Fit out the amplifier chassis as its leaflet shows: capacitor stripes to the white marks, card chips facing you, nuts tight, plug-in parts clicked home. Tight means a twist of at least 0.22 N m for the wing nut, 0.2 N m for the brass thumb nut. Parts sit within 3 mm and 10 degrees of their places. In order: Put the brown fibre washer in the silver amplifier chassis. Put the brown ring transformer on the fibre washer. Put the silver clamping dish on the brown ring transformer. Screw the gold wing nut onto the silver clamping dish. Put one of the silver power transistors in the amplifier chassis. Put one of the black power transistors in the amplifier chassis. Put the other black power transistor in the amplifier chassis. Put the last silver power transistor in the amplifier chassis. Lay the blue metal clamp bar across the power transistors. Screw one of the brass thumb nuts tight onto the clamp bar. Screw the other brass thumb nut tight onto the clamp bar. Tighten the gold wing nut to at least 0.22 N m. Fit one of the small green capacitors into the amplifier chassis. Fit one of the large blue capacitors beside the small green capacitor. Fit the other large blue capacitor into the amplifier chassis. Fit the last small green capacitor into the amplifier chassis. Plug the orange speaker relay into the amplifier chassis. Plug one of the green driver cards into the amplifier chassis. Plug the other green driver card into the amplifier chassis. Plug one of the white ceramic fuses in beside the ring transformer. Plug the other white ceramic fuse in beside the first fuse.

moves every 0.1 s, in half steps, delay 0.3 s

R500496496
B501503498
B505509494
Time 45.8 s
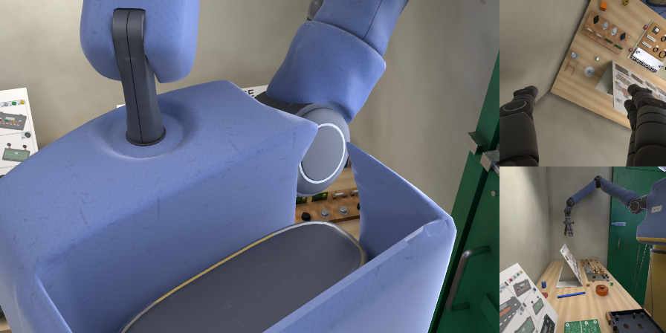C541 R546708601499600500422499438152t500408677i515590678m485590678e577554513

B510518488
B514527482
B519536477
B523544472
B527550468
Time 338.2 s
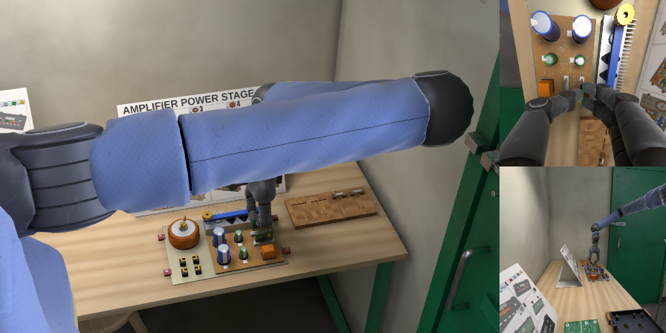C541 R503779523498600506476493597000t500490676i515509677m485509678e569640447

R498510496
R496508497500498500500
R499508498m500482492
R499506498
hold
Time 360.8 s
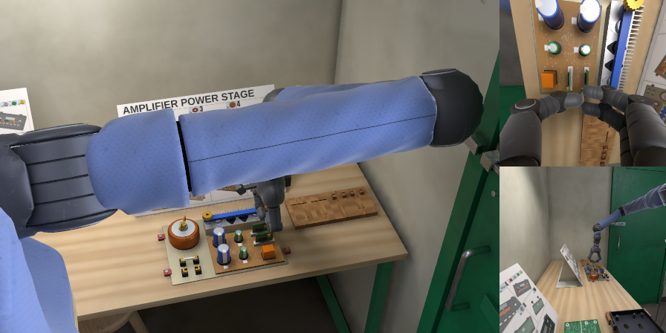C541 R503779518498599512476488596000t500488658i515510660m485510660e570637442

R388502429504498503500
R392508432505500502500
R408520441505500502500e480542550
R429530454e479538546
R454538470
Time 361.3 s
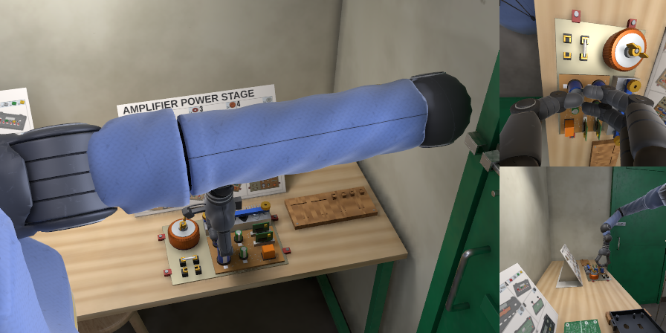C541 R474779500496599516476483596000t500488658i515510660m485510660e567646452

R477538483
R498520496
R500506496
hold
hold
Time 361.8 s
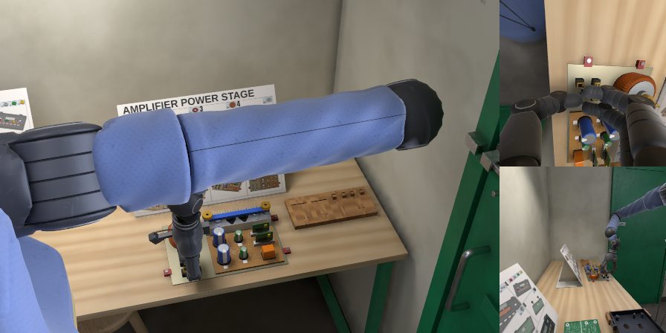C541 R461788492496598518476482595000t500488658i515510660m485510660e563654460

R500498500
R503502501500502500500
R502506499
R499508498
R498508496
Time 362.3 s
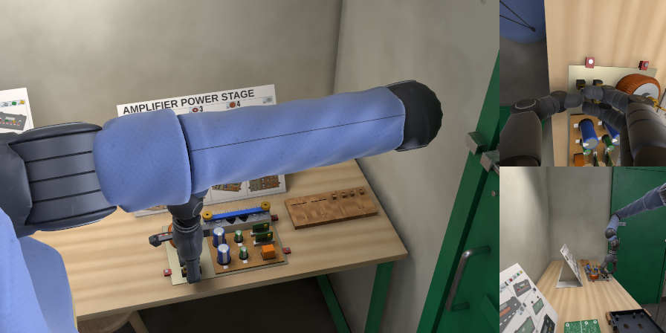C541 R461788492496598518476482595000t500488658i515510660m485510660e563654460

R498506496
R496504497
R495500498
R494500497
R494500497
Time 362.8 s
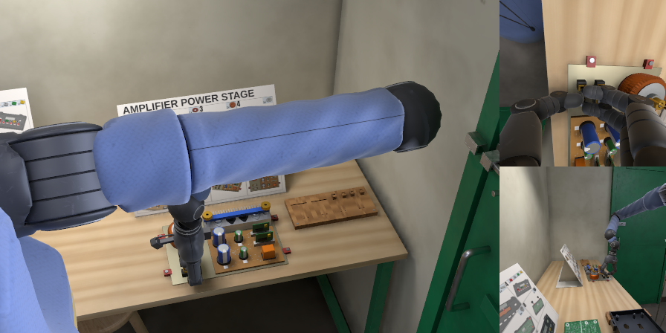C541 R462790492496598518477482596000t500488658i515510659m485510660e562655460

hold
R496500497
hold
hold
R496500497500502500500t500502499i500499500m500499500
Rt500499500i500499500m500499500
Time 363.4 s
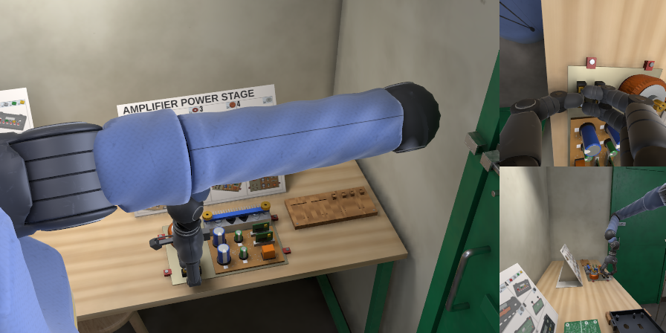C541 R461791492496598518477482596000t500488658i515510659m485510660e562655461

R496500497500502500500t500498500i500502500m500502500
hold
R498492496501498502500
R498484496501496502500
R501482493
R503490489500498500500
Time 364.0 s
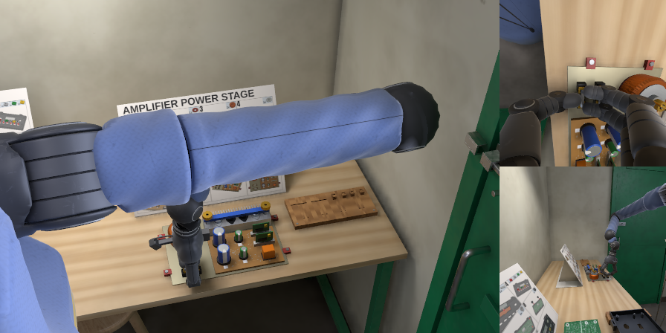C541 R461791492495598518478482596002t500486658i515511659m485511659e562655460

R502500492i500501501m500501501
R500508496
R499510498
R499510498
R499508498i500501501
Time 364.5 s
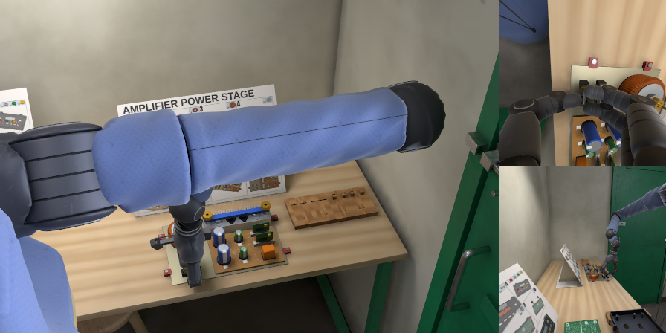C541 R462790490495598518476481595003t500486658i515512659m485512659e563653458

Rm500502501
Ri500502502m500502502
Ri500503502
R499500498t500495500i500508502m500507502
R499492498t500487500i500517502m500517502
R499478498i500519502m500519502
R499460498499500498500t500492501i500511501m500512501
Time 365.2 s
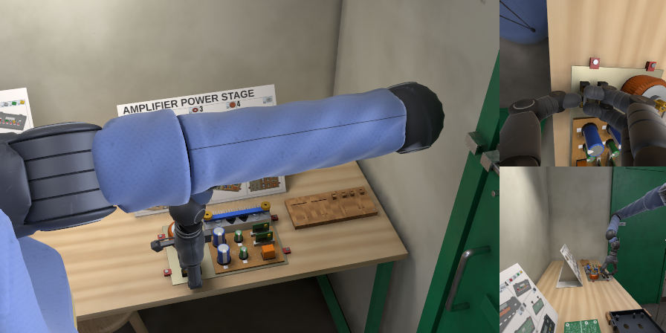C541 R462791490494598518476481595004t500485658i515512659m485512659e563654458

R496444497496500497500i500502500m500502500
R493428499486500496500i500498499m500498499
R496418500477500495500m500497499
R497418504476500493500
R499428503480500493500i500499500
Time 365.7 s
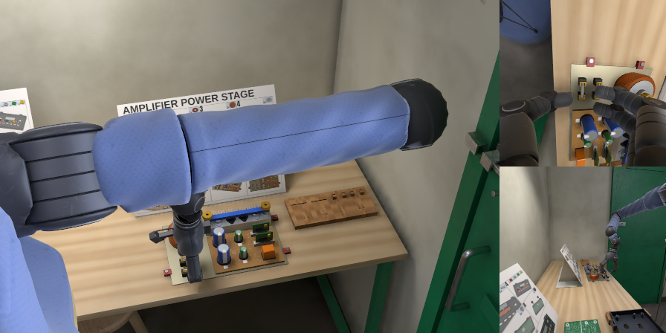C541 R461780490495599514476485596032t500473659i515527661m485527661e564651458

R499446498487502493500
R499462498
R498478496
hold
hold
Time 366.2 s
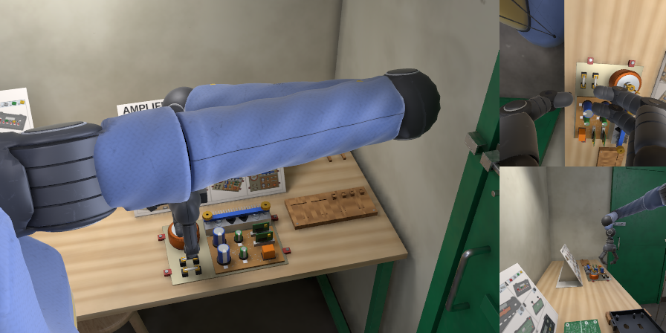C541 R462764490499600501476499597030t500473659i515526660m485526660e562650463

R497498499
hold
hold
hold
hold
